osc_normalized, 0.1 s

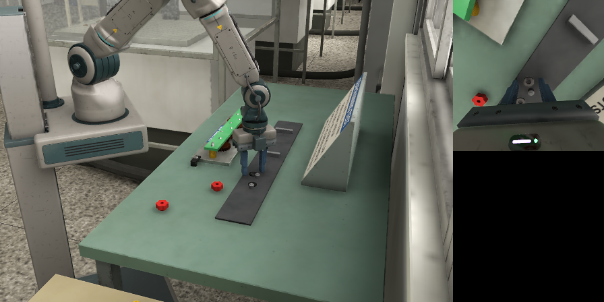R 423 -300 24, -1 1 -100, 100 -3 -1, 42. Base. Camera -75 -1343 632, 34 84 -43, 93 -37 0

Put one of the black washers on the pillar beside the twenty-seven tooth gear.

[0.000, 0.000, -0.008, 0.000, 0.000, 0.000, 0.24, 0.000, 0.000, 0.000]
